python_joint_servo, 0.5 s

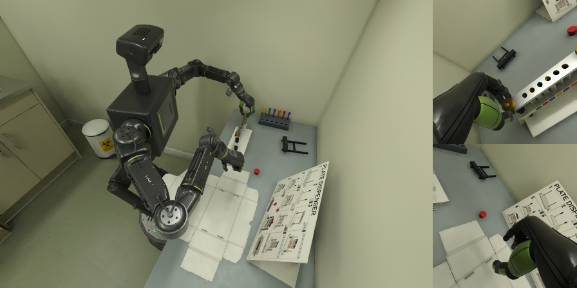R joints 77 48 -79 132 51 -80 64, 414 -104 172, 0 0 -100, 94 33 0, 28, tips 15 17 124, 15 76 125, 6 43 74, -10 40 66, -21 39 59. L joints 29 76 -28 118 66 -62 23, 448 337 148, 0 0 -100, -97 25 0, 18, tips 17 -30 124, 24 -65 125, 5 -62 125, -10 -41 57, -22 -41 51. Torso joints 425. Base. Camera 421 -660 897, -10 69 -72, 99 16 1
right.servo_j([1.340, 0.833, -1.375, 2.299, 0.894, -1.395, 1.120])
right.gripper.move(0.028)
right.move_thumb(0.015, 0.017, 0.124)
right.move_index(0.015, 0.076, 0.125)
right.move_middle(0.006, 0.043, 0.074)
right.move_ring(-0.010, 0.040, 0.066)
right.move_little(-0.021, 0.039, 0.059)
left.servo_j([0.500, 1.319, -0.496, 2.063, 1.146, -1.088, 0.393])
left.gripper.move(0.018)
left.move_thumb(0.017, -0.030, 0.124)
left.move_index(0.024, -0.065, 0.125)
left.move_middle(0.005, -0.062, 0.125)
left.move_ring(-0.010, -0.041, 0.057)
left.move_little(-0.022, -0.041, 0.051)
torso.move(0.425)
base.move(0.000, 0.000, 0.000)

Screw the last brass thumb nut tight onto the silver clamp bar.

right.servo_j([1.339, 0.835, -1.375, 2.299, 0.894, -1.394, 1.119])
right.gripper.move(0.027)
right.move_thumb(0.015, 0.016, 0.124)
right.move_index(0.015, 0.077, 0.125)
left.servo_j([0.529, 1.300, -0.490, 1.919, 1.481, -1.063, -0.184])
left.gripper.move(0.003)
left.move_thumb(0.015, -0.053, 0.116)
left.move_index(0.022, -0.052, 0.122)
left.move_middle(0.005, -0.054, 0.121)
left.move_ring(-0.010, -0.042, 0.056)
left.move_little(-0.021, -0.042, 0.051)
